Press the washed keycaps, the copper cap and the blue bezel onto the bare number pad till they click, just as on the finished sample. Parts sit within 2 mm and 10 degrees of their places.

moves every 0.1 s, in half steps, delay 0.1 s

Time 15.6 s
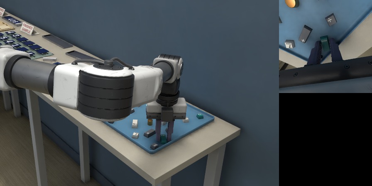C527 R525646465500600500600500503021e489567384

R500512500
R500500500
hold
hold
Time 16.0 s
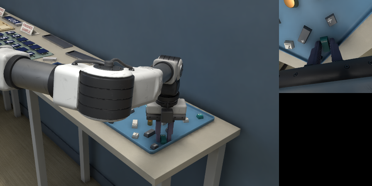C527 R525647465500600500600500503021e489567384

hold
hold
hold
R500498500
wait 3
R500500500500500500492
hold
hold
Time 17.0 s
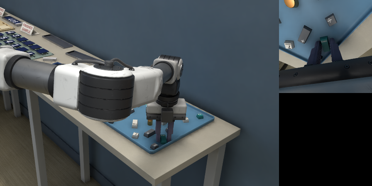C527 R525646465500600500600500503021e489567384

hold
hold
hold
R500488500
R500468500
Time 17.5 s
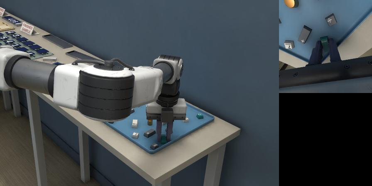C527 R525646465500600500600500503017e489566384

R492448506500502500500
R481436517500508500500
R455442540500518500500
R428458568498530501500
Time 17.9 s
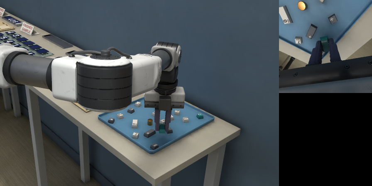C527 R521634468500600500600500497017e489560384

R406478587498540501500
R398492594500544500500
R396498595500544500500
R398500594500542500500
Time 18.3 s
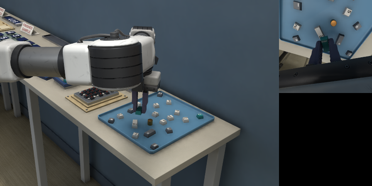C527 R502632487500600500595500469017e494556398

R399500592500542500500
R399500592501544502500e522502601
R399504592501544502500e518508609
R401510591501542502500e512510617
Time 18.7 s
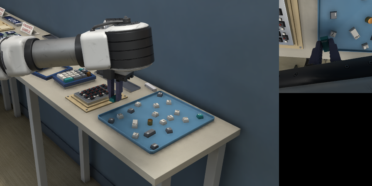C527 R481632506500600500582500443017e499556418

R414514581500538500500e506508606
R432514565500530500500
R454512543500520500500
R474508525502512499500
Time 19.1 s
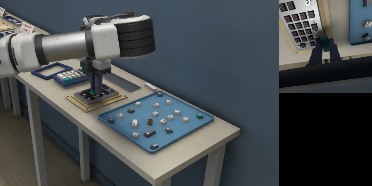C527 R467635519500600499568499427017e500557437

R487504513
R494502505501502502500
hold
hold
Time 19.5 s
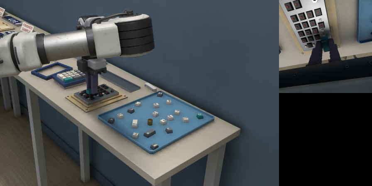C527 R465635521500600500566500425017e500558439

hold
R501504502
R500508503500500497500
R498516501
R497522500
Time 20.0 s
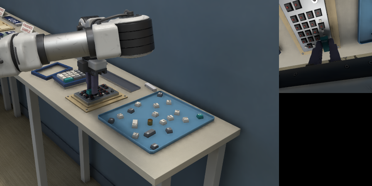C527 R465636521500600500566500425017e500558439

R500520500
hold
R500502500
hold
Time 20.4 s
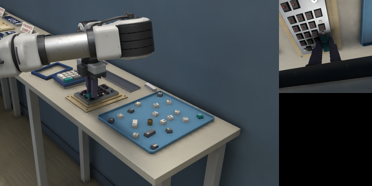C527 R465639521501600500566500425017e500560440

hold
hold
R500500500500500500510
R500500500500500500504
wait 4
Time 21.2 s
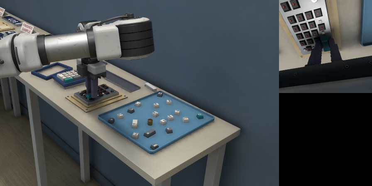C527 R465639521501600500566500425021e500560440

R500494500
R500484500
R495480504
R485488514
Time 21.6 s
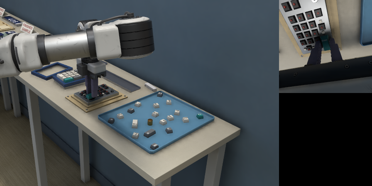C527 R465637521501600500566500425021e499558440

R482500516
R487506513
R495512504
R498518501
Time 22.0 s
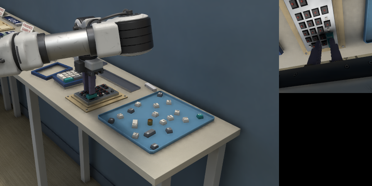C527 R462637524501600500566500425021e499559443

R500518500
R500520500
hold
hold
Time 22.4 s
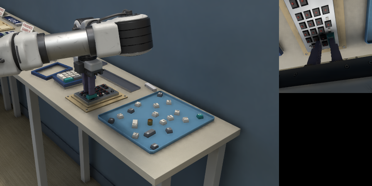C527 R462638524501600500566499425021e499559444

R500496500
R503476498
R516466495501492502500
R535470486501482502500
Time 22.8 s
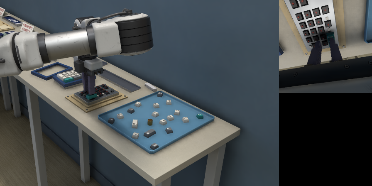C527 R462635524501600500566499425021e499557442

R571484474501464502500
R600494463500450500500
R617500456500440500500
R619500454500438500500
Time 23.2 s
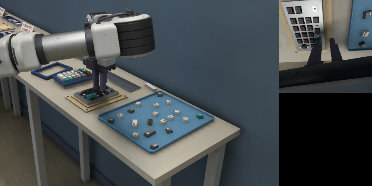C527 R478632518500600500584500445021e500557429

R620502453500438500500
R622502455500438500500
R620502456500438500500
R620502456500438500500
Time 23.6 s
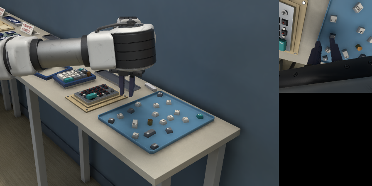C527 R502632508500600500599500485021e500560417

R617514456500438500500
R611526458500442500500
R592536465499452498500
R571534474500462497500
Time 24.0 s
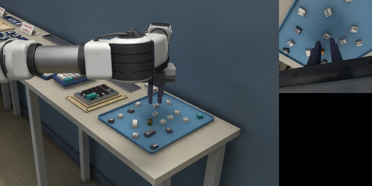C527 R525636499499600500597501525021e499564413

R542526486502476499500
R524514492500488500500
R509506498
R503502500499498498500
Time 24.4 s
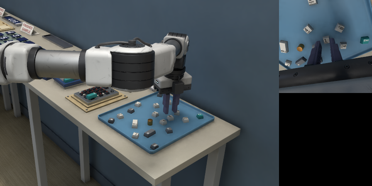C527 R533640496499600500592501539021e500567413

R500500500
hold
hold
R500502500
R500506500502498499500
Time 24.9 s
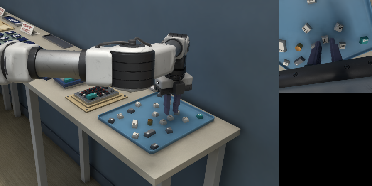C527 R533640496500600500592500540021e500566413

R499510498
R499512498
R500512500
R500512500
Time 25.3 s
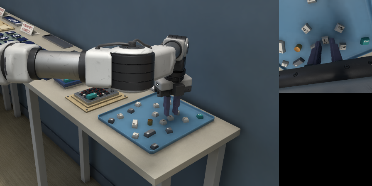C527 R533642496500600500591500541021e500568412

R500510500
R500510500
R500512500
R500512500
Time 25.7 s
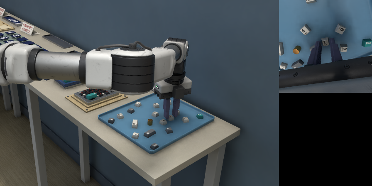C527 R533644496500600500591500541021e500569413

R500512500
R500510500
R500512500
R500510500
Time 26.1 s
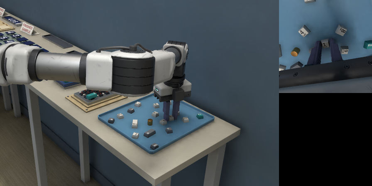C527 R533647496500600500591500541021e500570413

R500500500
hold
hold
hold
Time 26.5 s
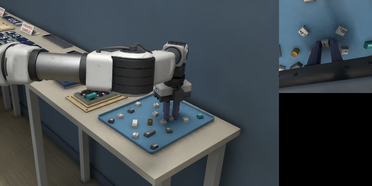C527 R533647496500600500591500541021e500570413

hold
hold
hold
R500498500
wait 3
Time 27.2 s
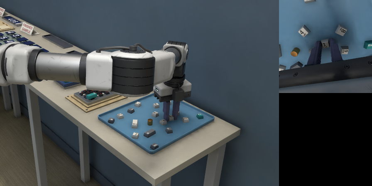C527 R533646496500600500591500541021e500569413

R500500500500500500493
hold
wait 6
R500496500
R500478500500500500496
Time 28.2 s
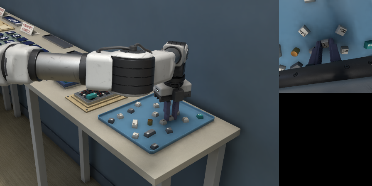C527 R533646496500600500591500541017e500569413

R498458501
R488440507500506500500
R468436514500516500500
R436450532498532501500
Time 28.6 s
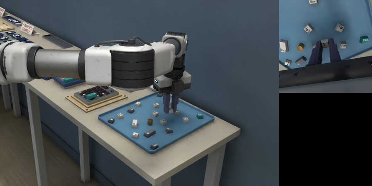C527 R530636497500600501593499536017e499564412

R407470543498544501500
R392488553498550501500
R389496552500552500500
R389500552500554500500
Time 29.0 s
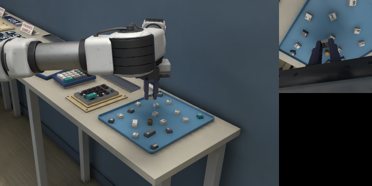C527 R510632507500600500600500505017e500559418

R389500552500554500500
R390500554501554502500
R390500554501554502500
R392500553501554502500
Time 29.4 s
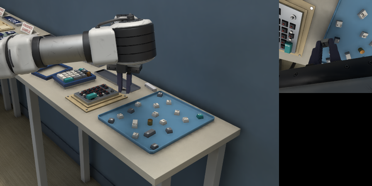C527 R488632518500600500595500468017e500557429

R391502551498554501500
R393506552498552501500
R398512551500550500500e487508585
R416516542500542500500
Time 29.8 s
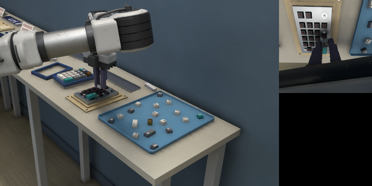C527 R467633528500600500577500437017e498556445

R435518530501532502500
R461512518501520502500
R477508510500510500500
R491504505500504500500
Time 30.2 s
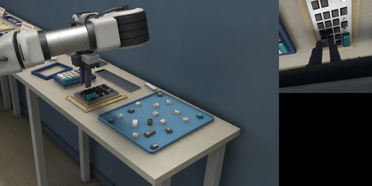C527 R457636533500600500566500425017e497558453

hold
hold
hold
R500502500
R500506497
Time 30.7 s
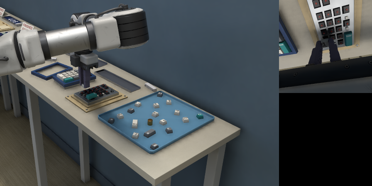C527 R457636533500600500566500425017e497558454

R500514497
R499520498
R500516500
R500508500
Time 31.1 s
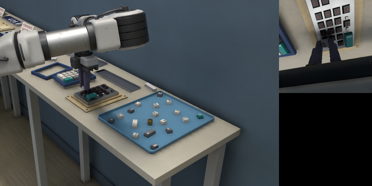C527 R457639533500600500566500425017e497559454

R500502500502500499500
hold
hold
hold
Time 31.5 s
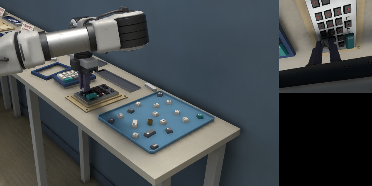C527 R457639533500600501566500425017e497559454

R500500500500500500510
R500500500500500500504
hold
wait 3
R500494500
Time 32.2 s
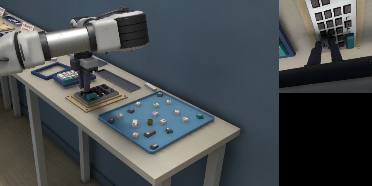C527 R457639533500600501566500425021e497559454

R500482500
R496480505
R488488517
R483500521
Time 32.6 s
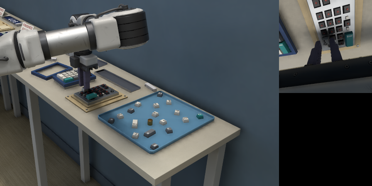C527 R456636534500600501566500425021e496558455

R488506514
R496512505
R500518500
R500520500
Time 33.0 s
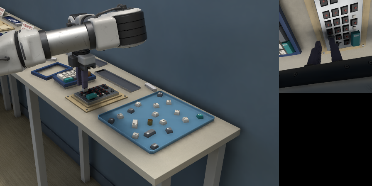C527 R454637536500600501566500425021e495559457

hold
R499518498498500501500
hold
hold
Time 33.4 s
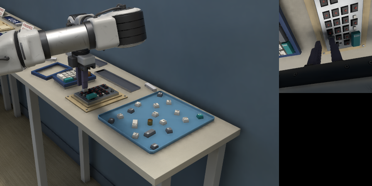C527 R454638536501600500566499425021e495559458

hold
R500496500
R500478497
R509468488501496502500
R520468470500494500500
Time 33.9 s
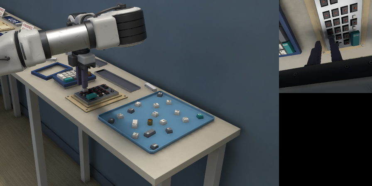C527 R454635536500600500566500425021e496557456

R543482442500488500500
R562494420500482500500
R572500407501478502500
R573498404500478500500
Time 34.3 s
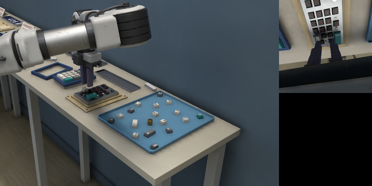C527 R464632523500600500573500432021e499555438

R571500402498478501500
R571500402498478501500
R573500404498478501500
R573500404499478498500
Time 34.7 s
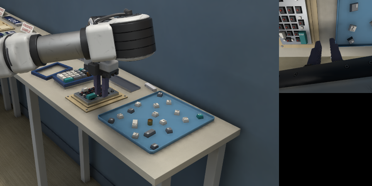C527 R478632504500600500583501444021e498554414

R573500404499478498500
R573502404500478500500e468506393
R571514405498478501500e467514402
R567528410498478501500
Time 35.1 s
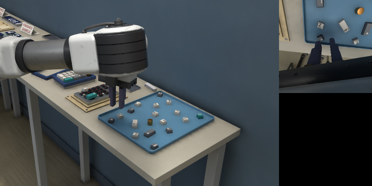C527 R493632484500600501590500457021e492555393

R555534427499482498500
R541532446499488498500
R524524466500492500500
R515516481500496500500
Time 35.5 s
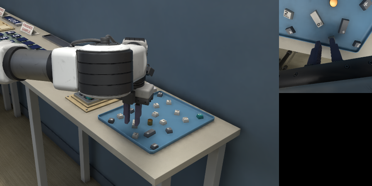C527 R503638470500600500595500467021e488558383

hold
R502502499
hold
hold
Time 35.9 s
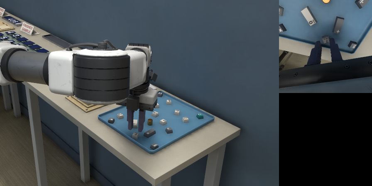C527 R504640469500600500595500469021e488558383

R500500500
R502504499500494500500
R502508499500490500500
R502512499
R500512500
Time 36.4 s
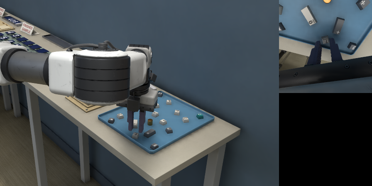C527 R504641469500600500596500473021e488559383

R500512500
R500512500
R500512500
R500512500
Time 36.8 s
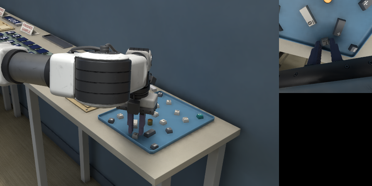C527 R504644469500600500596500473021e488560383

R501512502
R501512502
R500510500
R500510500
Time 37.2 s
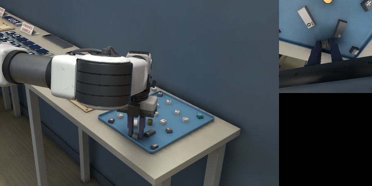C527 R505646469500600500596500473021e488561383

R500512500
R500512500
R500500500
hold
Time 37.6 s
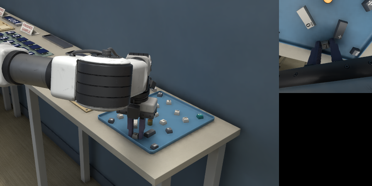C527 R505647469500600500596500473021e488562383

hold
hold
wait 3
R500498500
hold
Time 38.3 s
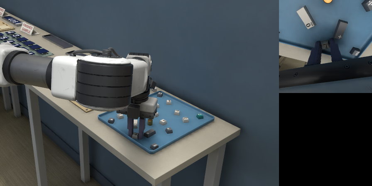C527 R505647469500600500596500473021e488562383

hold
hold
R500500500500500500493
hold
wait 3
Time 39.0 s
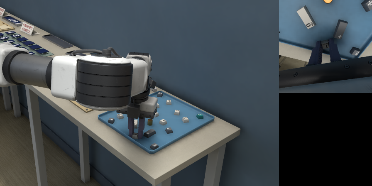C527 R505646469500600500596500473017e488561383

hold
R500490500500500500496
R500470500
R496448505500492500500
R489436516500482500500
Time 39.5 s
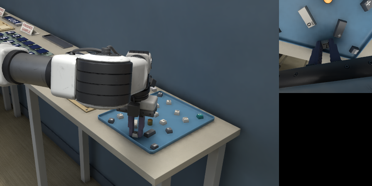C527 R505643469500600500596500473017e488558383

R476442538500460500500
R463460564500432500500
R452480582500414500500
R449494587500408500500
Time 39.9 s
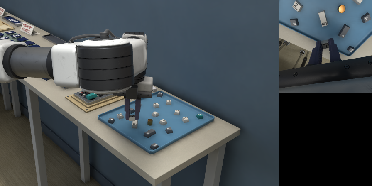C527 R499632478500600500600500507017e492555392

R449500587501406502500
R449500587501406502500
R449500587500406500500
R449500587502408499500
